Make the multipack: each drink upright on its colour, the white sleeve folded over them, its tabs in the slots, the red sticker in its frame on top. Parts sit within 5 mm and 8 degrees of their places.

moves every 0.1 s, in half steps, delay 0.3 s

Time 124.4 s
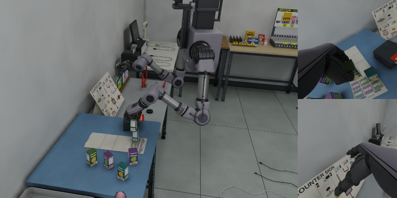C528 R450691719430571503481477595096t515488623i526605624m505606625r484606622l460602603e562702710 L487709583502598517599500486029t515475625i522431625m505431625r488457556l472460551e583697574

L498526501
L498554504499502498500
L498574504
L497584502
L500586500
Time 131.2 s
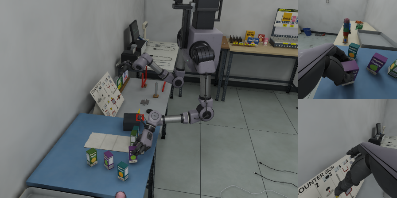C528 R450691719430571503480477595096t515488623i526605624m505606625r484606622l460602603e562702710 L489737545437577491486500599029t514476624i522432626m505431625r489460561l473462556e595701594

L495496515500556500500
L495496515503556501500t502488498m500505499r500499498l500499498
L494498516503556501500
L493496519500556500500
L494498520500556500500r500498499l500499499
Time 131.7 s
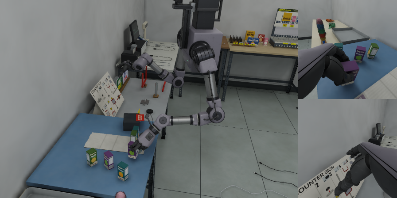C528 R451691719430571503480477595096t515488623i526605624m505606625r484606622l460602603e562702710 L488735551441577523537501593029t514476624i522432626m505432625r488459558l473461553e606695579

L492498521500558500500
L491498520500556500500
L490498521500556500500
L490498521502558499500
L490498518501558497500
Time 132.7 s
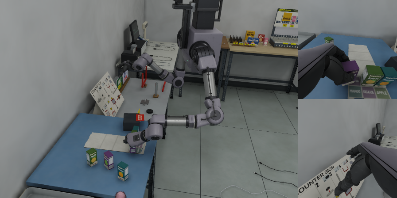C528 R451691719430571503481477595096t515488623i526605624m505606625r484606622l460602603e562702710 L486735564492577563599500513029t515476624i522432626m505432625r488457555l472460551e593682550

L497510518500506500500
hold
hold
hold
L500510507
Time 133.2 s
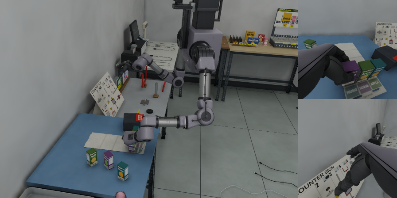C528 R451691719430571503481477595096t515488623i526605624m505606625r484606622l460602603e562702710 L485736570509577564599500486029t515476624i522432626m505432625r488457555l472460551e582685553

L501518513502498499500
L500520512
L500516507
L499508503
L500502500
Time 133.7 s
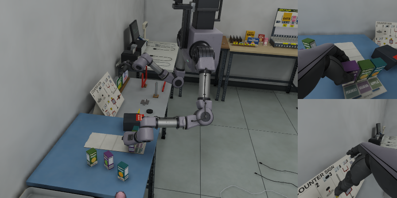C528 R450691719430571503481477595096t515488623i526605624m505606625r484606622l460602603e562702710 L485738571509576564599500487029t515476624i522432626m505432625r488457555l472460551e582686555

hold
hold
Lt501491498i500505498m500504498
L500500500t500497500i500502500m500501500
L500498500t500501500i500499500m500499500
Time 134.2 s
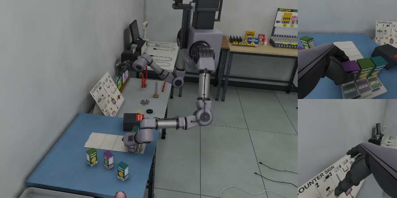C528 R451691719430571503481477595096t515488623i526605624m505606625r484606622l460602603e562702710 L485740572508576564599500487029t515476624i522432626m505432625r488457555l472460551e582687556

L499492498
L498470494i500499500m500499500
L494448487500498500500t500501500i500499500m500499500
L477438472500488500500t500503500i500497500m500497500
L454440458500476500500t500506500i501493500m500494500r500501503l500501502
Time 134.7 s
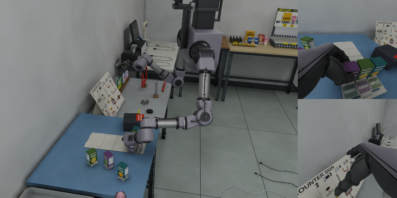C528 R451691719430571503481477595096t515488623i526605624m505606625r484606622l460602603e562702710 L485739571508576564599500487032t515478625i522431626m505430626r488457555l472460551e582687556

L432462448500464500500t500508500i501490500m500491500r500501505l500501504
L414486443500454500500t500510500i501489500m500490500r500501505l500501505
L410500443500448500500t500511500i501490500m500489500r500501505l500501505
L407502443500448500500t500509500i501491500m500491500r500501505l500501504
L406502441498448501500r500501504l500501503
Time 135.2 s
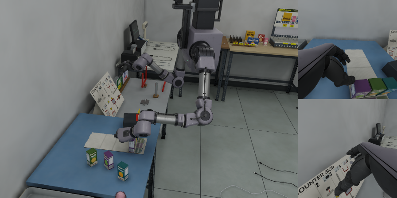C528 R451691719430571503481477595096t515488623i526605624m505606625r484606622l460602603e562702710 L473726561495576564600500508047t515485625i523422626m505423626r488458559l473461554e580682550

L406502441498448501500r500501503l500501502
L412502447497450499500r500501502
L418502453497452499500
L437502464498464501500
L457502477498476501500
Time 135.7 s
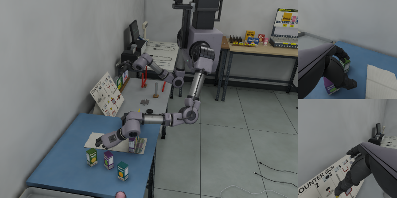C528 R451691719430571503481477595096t515488623i526605624m505606625r484606622l460602603e562702710 L447726545466576555585499553068t514495625i524412626m505412626r489459565l473462559e562687560

L478502488497486499500
hold
L500502500
hold
hold
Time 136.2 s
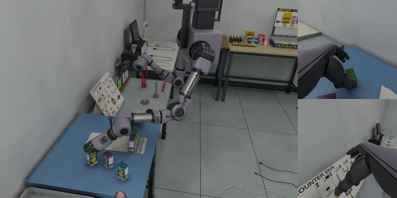C528 R450691719430571503481477595096t515488623i526605624m505606625r484606622l460602603e562702710 L433726537454576545569500572068t514495625i524412626m505412626r489460566l473463559e547686568

hold
L500502500
L499502498
hold
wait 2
L496526505t501498500i500501500m500504500
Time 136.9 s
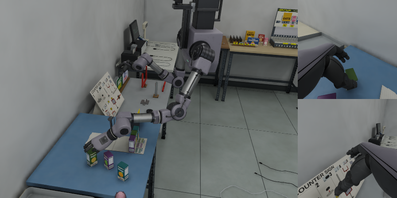C528 R451691719430571503481477595096t515488623i526605624m505606625r484606622l460602603e562702710 L433726537454577545569500572068t514495625i524412626m505412626r489460566l473463559e547686569

L491550508t501496500i500502500m500505500
L490556511m500505500
L491548508t500496500i500503500
L494540506t500496500
L494530506i500503500
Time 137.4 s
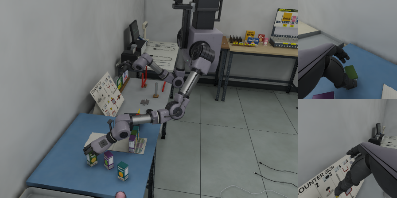C528 R451691719430571503481477595096t515488623i526605624m505606625r484606622l460602603e562702710 L432733538454577545570500572063t515493625i524413626m505416626r489460566l473463559e545686570

L497518502i500503500
Lt500500499i500499500m500501500
Lt500495499i500500499m500503499r500500499l500500499
Lt499500500m500500499r500501500l500500501
Lt500498501m500502500r500501500l500500501
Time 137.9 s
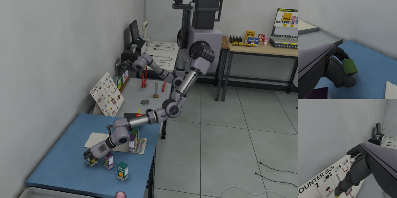C528 R451691719430571503481477595096t515488623i526605624m505606625r484606622l460602603e562702710 L431741539454577545569500572056t515488625i524417626m505418626r489460566l473463559e540684573

Lt500499500i500501500r500500501l500500501
Lt500495500i500505500m500505500
Li499506501m500505500
Lt500496500m500505500
Lt500501500i500505500m500499500
Li499506500m500499500
Li499506500
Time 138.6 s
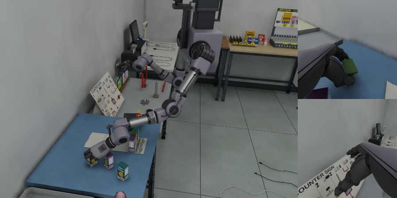C528 R451691719430571503481477595096t515488623i526605624m505606625r484606622l460602603e562702710 L431741539454577545569500572047t515484624i523420625m505423625r489460566l473463560e540684573

Lt500496500i500502500m500503500r500500499l500500499
Lt501490499i500502499m500505499r500500497l500500498
Lt501485498i500504499m500507499l500500497
Lt501487498m500505499r500500497
L500496500500498500500i499507499m500506499r500500497l500500497
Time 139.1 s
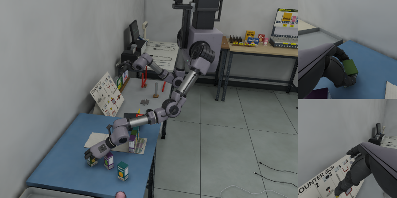C528 R450691719430571503481477595096t515488623i526605624m505606625r484606622l460602603e562702710 L431741539454577545569500572046t515485625i523425626m505424625r489460566l473463559e540684573

L500474500500494500500r500500497
L500446500500490500500r500500497l500500498
L501414502500484500500r500500497l500500498
L509394504500476500500
L538394507500470500500r500499497l500499498
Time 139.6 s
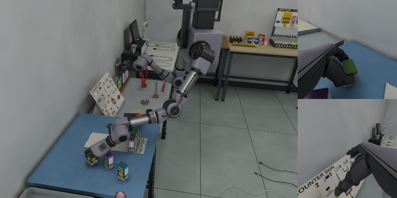C528 R451691719430571503481477595096t515488623i526605624m505606625r484606622l460602603e562702710 L431737539453577543567500574043t515483624i523425626m505425625r489460561l473463555e541685573

L570412513500466500500
L599444518500464500500
L617468523501464502500m500506498r500499499l500499499
L624488524501468502500
L623498522500472500500
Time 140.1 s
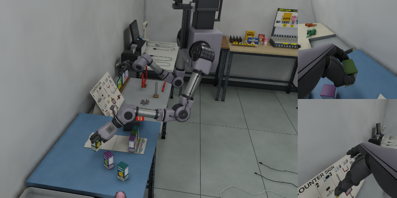C528 R450691719430571503480477595096t515488623i526605624m505606625r484606622l460602603e562702710 L441713541443577529546500589043t515483624i523425626m505425626r488459557l473462553e554692574

L623500522502472499500r500499499l500499499
L624502524502472499500
L623502522500472500500
L623502522500472500500
L618500522502472499500
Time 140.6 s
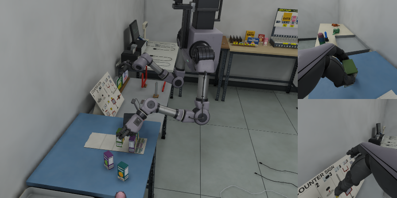C528 R451691719430571503480477595096t515488623i526605624m505606625r484606622l460602603e562702710 L474710546436576511517500599043t515483624i523425626m505425625r488458556l472460551e584698578

L610500520501474497500
L588502515501480497500
L561504511500486500500
L532502506
hold
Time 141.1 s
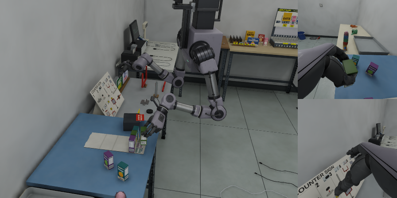C528 R451691719430571503480477595096t515488623i526605624m505606625r484606622l460602603e562702710 L505709551436576495492500600043t515483624i523425626m505425625r488457555l472460551e610697589

hold
L500500500501500497500
hold
hold
L499500498 B500499499
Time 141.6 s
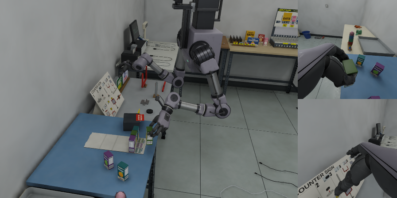C528 R450691719430571503481477595096t515488623i526605624m505606625r484606622l460602603e562702710 L511710552436576492487500599043t515483624i523425626m505425625r488457555l472460551e617695593

B496494489
B489484473
B481473455
B476467444
B474465440
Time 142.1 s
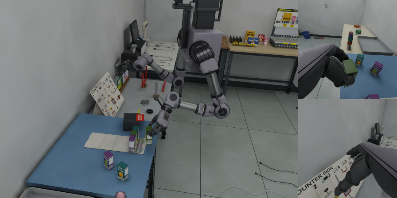C528 R452691723430571504483477596096t515488623i526605624m505606625r484606622l460602603e563702711 L509709554436577493490500599043t515483624i523425626m505425625r488457555l472460551e616695593

B476467444
B481473455
B488483471
hold
hold
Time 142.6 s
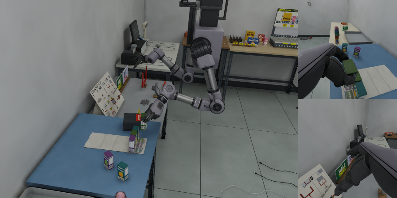C528 R480691768432571518502477597096t515488623i526605624m505606625r484606622l460602603e584702732 L502710592437577506510500600043t515483624i523425626m505425625r488457555l472460551e613695607

L497496495
hold
hold
hold
L500524500498498501500
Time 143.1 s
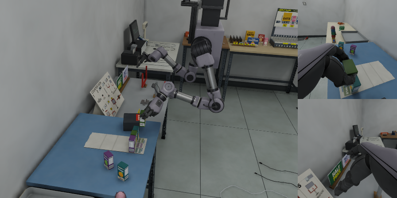C528 R485691774433571521506477597096t515488623i526605624m505606625r484606622l460602603e590702737 L501710597437577508513500599043t515483624i523425626m505425625r488457555l472460551e613695610

L503552501497498502500
L504578502
L503586501
L500586500
L498578501
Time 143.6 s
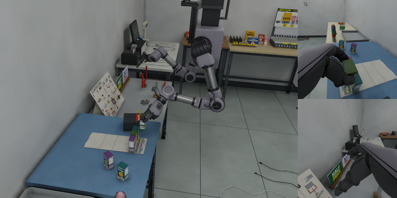C528 R485691774433571521506477597096t515488623i526605624m505606625r484606622l460602603e590702737 L501717597436576507512502599043t515483624i523425626m505425625r488457555l472460551e615695612

L494558502
L490536499
L488522500
L491516501
hold
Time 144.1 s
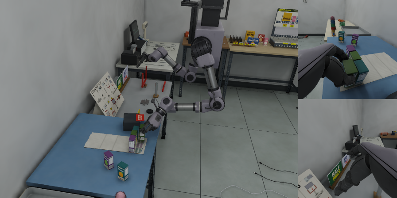C528 R485691774433571521506477597096t515488623i526605624m505606625r484606622l460602603e590702737 L500737597436576507512502599043t515483624i523425626m505425625r488457555l472460551e615695615

L500502500
hold
hold
hold
hold
hold
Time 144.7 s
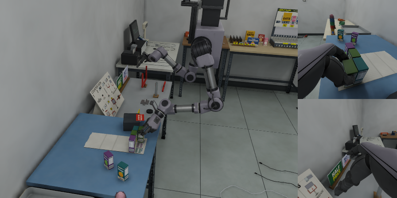C528 R485691774433571521506477597096t515488623i526605624m505606625r484606622l460602603e590702737 L499740597436576507512502599043t515483624i523425626m505425625r488457555l472460551e613696615

L502500499
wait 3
Lt501494499i500503499m500503499
L500498500t499500500i500501500m500501500
Lt500501500i500499500m500499500
L502492499m500499500
L506466498t501500500i500499500m500499500
L509440492500496500500t500501500i500499500m500499500
L502436461500484500500t500505500i501495500m500495500r500500501
L491448425500472500500t500508500i501491500m500491500r500502505l500501504
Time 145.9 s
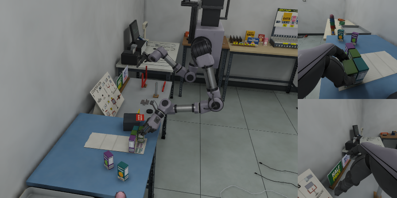C528 R485691774433571521506477597096t515488623i526605624m505606625r484606622l460602603e590702737 L499740597436576507512502599046t515485624i523424626m505424625r488457555l472460551e614696615

L476468402500462500500t500509500i501489500m500490500r500503506l501502505
L467488388500454500500t500506500m500493500r500502507l501502506
L464498383500452500500i500497500r500501506l500501504
L464500383500452500500r500500504l500500503
L465500380500452500500l500500502
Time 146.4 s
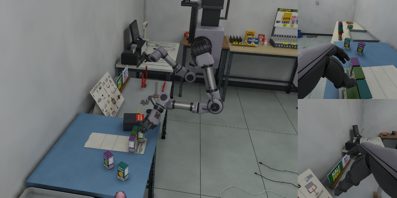C528 R485691774433571521506477597096t515488623i526605624m505606625r484606622l460602603e590702737 L498726583436576495494501600062t515492624i524415626m505415625r489459560l473461554e608694602

L463500381500452500500r500500501
L465500380499450498500
L464500383499452498500
L465498385500454500500
L468498393500456500500
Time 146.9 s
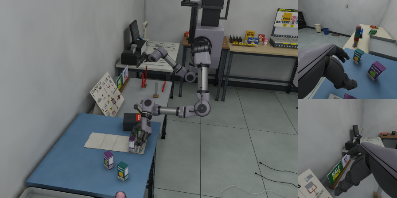C528 R485691774433571521506477597096t515488623i526605624m505606625r484606622l460602603e590702737 L488726550443576469452500588068t515495624i524412626m505412625r489460565l473462559e584690585

L473500413500464500500
L481500441500476500500
L492500469500486500500
hold
hold
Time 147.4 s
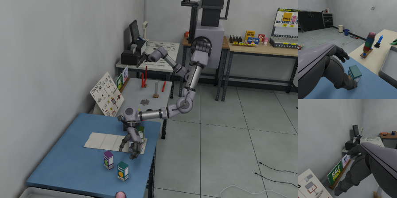C528 R485691774433571521506477597096t515488623i526605624m505606625r484606622l460602603e590702737 L480726521460577450422500563068t515495624i524412626m505412625r489460566l473462559e557684584

hold
L497526495t500498500i500501500m500502500
L494550490t500495500i500504500m500505500
L494556490t500495500
L495550492t500495500i500504500m500504500
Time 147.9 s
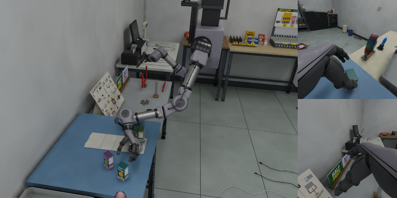C528 R485691774433571521506477597096t515488623i526605624m505606625r484606622l460602603e590702737 L479726517463577448418500558068t515495624i524412626m505412625r489460566l473462559e552682585

L496540493t500498500i500501500m500501500
L497530495t500493500i500503500m500504500r500500499l500500499
L498518497t500499500i500502500m500501500r500500501l500500501
Lt500497500i500502500m500502500r500499500l500500499
Lt500502500m500499500r500500501l500500501
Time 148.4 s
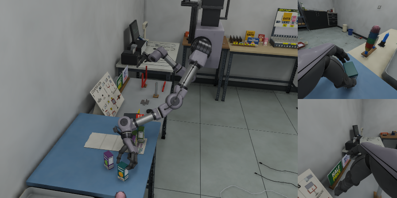C528 R485691774433571521506477597096t515488623i526605624m505606625r484606622l460602603e590702737 L477739515463577448418500558057t515489624i524416626m505417625r489460566l473462559e544682590

hold
Lt500499500i500502500m500502500
Lt500495500i500505500m500505500
Lm500505500
Lt500495500i500505500m500505500
Lt500501500i499505500m500505500
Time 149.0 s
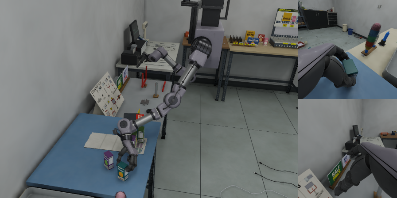C528 R485691774433571521506477597096t515488623i526605624m505606625r484606622l460602603e590702737 L477741514463577448418500558052t515487624i524419626m505420625r489460566l473462560e542681592

Lt500501500i500501500m500501500
Lt500495499i500502499m500502499r500500499l500500499
Lt501488499i500502499m500502499r500500497l500500497
L500496500t501486498i500505499m500504498
L502474499500506500500m500505499r500500497
L501448497498514501500i499507499m500507498r500500497l500500498
L503418493498524501500m500507499r500500497l500500498
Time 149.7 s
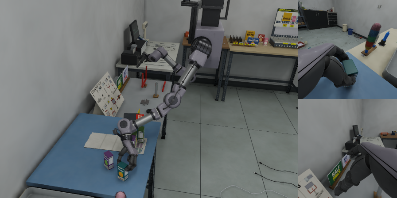C528 R485691774433571521506477597096t515488623i526605624m505606625r484606622l460602603e590702737 L477741514463577448418500558045t515484624i523424625m505424625r489460565l473462559e542681592

L503396498500534500500r500500497l500500498
L509390511500544500500r500500497l500500498
L515402531500550500500
L526442567500548500500r500499497l500499498
L534478599502546499500
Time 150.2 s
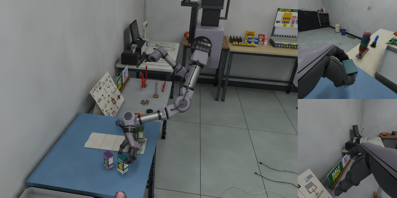C528 R485691774433571521506477597096t515488623i526605624m505606625r484606622l460602603e590702737 L478725514454576454429500571043t515482624i523425625m505425625r489460561l473462555e558681579

L541498614502546499500
L543500613502546499500r500499499l500499498
L543500613502546499500
L542500611503544501500
L538502609503544501500r500498499l500499499
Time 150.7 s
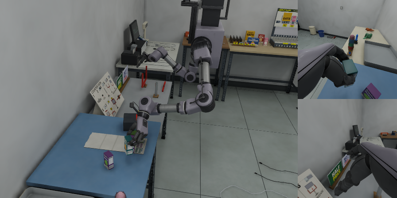C528 R485691774433571521506477597096t515488623i526605624m505606625r484606622l460602603e590702737 L485711534440576477466501594043t515483624i523425625m505425625r488459557l473461553e585662557

L534506602502544499500
L523524570500530500500
L514544536501514502500
L507554522501506502500
L501564509500504500500
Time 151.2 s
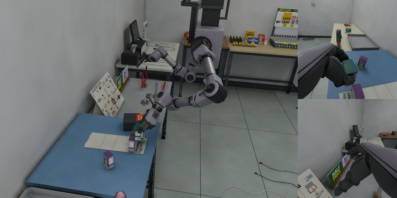C528 R485691774433571521506477597096t515488623i526605624m505606625r484606622l460602603e590702737 L496711564436577504506500600043t515483624i523425625m505425625r488457555l472460551e593647550

L499580503
L501580502
L501562502
L501538497
hold
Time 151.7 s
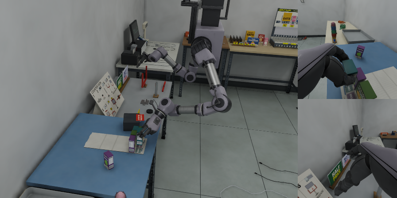C528 R485691774433571521506477597096t515488623i526605624m505606625r484606622l460602603e590702737 L498727570437577509514500599043t515483624i523425625m505425625r488457555l472460551e609675573

hold
hold
hold
L492508503
L483518503498498501500
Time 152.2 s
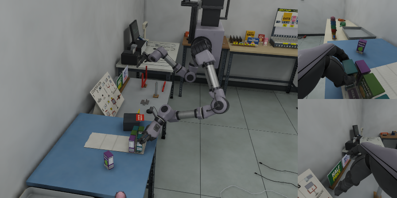C528 R485691774433571521506477597096t515488623i526605624m505606625r484606622l460602603e590702737 L498736571436577509514500599043t515483624i523425625m505425625r488457555l472460551e610681580

L484520505
L490516504
L497508499
hold
hold
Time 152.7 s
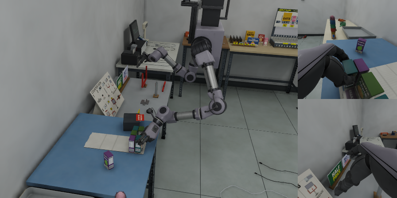C528 R485691774433571521506477597096t515488623i526605624m505606625r484606622l460602603e590702737 L495739571436576508513501599043t515483624i523425625m505425625r488457555l472460551e608685584

Lt501491499i500504500m500504499
Lt500497500i500501500m500501500
L500498500t500501500i500499500m500499500
L502492499
L506470498t500501500i500499500m500499500
L507446496500498500500i500499500m500499500
L489436479500486500500t500503500i500497500m500497500
L463440460500470500500t500506500i501494500m500493500r500501503l500501502
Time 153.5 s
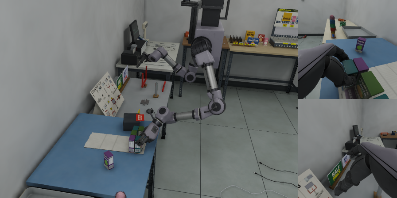C528 R485691774433571521506477597096t515488623i526605624m505606625r484606622l460602603e590702737 L495739571436577508513501599046t515485624i523423625m505424626r488457555l472460551e608686585

L434464445500456500500t500509500i501491500m500490500r500501505l500501504
L416490435500448500500i501492500m500491500r500501505l500501505
L410500432500444500500r500501505l500501505
L407500428500444500500t500502500r500501505l500501504
L407500428500444500500i500499500r500501504l500501504
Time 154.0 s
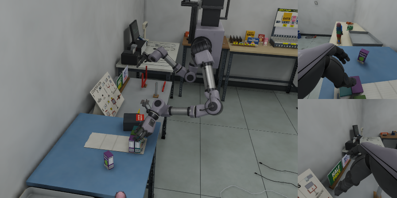C528 R485691774433571521506477597096t515488623i526605624m505606625r484606622l460602603e590702737 L489726562436576495493501600058t515490624i524417625m505417626r488457558l472461552e598684579

L416500437500448500500r500501503
L435500453500460500500r500501502
L454500468500472500500
L478500483500486500500
hold
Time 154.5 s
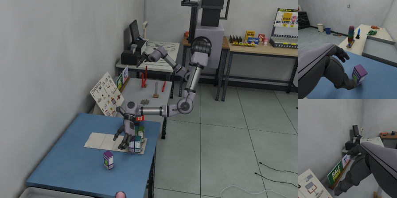C528 R485691774433571521506477597096t515488623i526605624m505606625r484606622l460602603e590702736 L465726543446577466446500584068t515495624i524412625m505411626r489459565l473462559e558690594

hold
hold
L498500501
hold
L497514499t500497500i500504500m500503500
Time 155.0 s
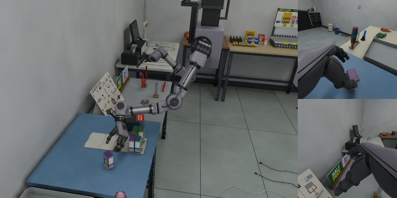C528 R485691774433571521506477597096t515488623i526605624m505606625r484606622l460602603e590702737 L460726538451577459436500577068t515495624i524412625m505411626r489460566l473462560e545686598

L494538494t500495500i500505500m500505500
L490550492i500505500
L490552492t500496500m500504500
L491546494t500496500i500502500m500502499r500500499l500500499
L494536494t500499500i500501500r500501500l500501500
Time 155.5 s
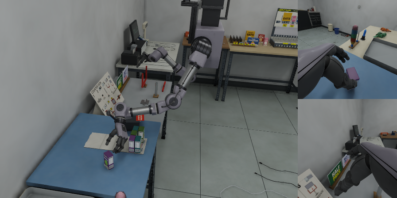C528 R485691774433571521506477597096t515488623i526605624m505606625r484606622l460602603e590702737 L459730538451577459436500577063t515493624i524415625m505414626r489460566l473462560e544686599

L498526497t500499500i500501500m500501500r500501500
Lr500500501
L500502500
Ll500499500
hold
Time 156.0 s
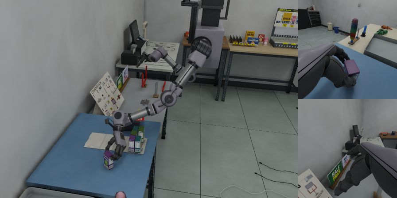C528 R485691774433571521506477597096t515488623i526605624m505606625r484606622l460602603e590702737 L457741536451577459436500577055t515488624i524418625m505418625r489460566l473463559e537684603

hold
Lt500498500i500502500m500502500
Lt500495500i500505500m500505500
Lm500505500
Lt500496500i500505500m500505500
Lt500501500i500505500m500505500
Li500505500m500501500
Lt500496500i500501500m500501500r500500499
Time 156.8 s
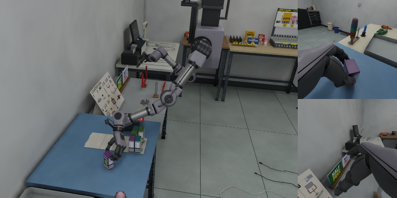C528 R485691774433571521506477597096t515488623i526605624m505606625r484606622l460602603e590702737 L457741536450577459436500577048t515485625i523422625m505422625r489460567l473462560e537684603

Lt500489499i500501500m500502499r500500497l500500498
L500496500t501485498i500503499m500505498
L500474500500504500500t501488498r500500497l500500497
L501444497500510500500t501488498i499507499m500508498r500500497
L501410494500518500500r500500497l500500498
L502388496500524500500r500500497l500500498
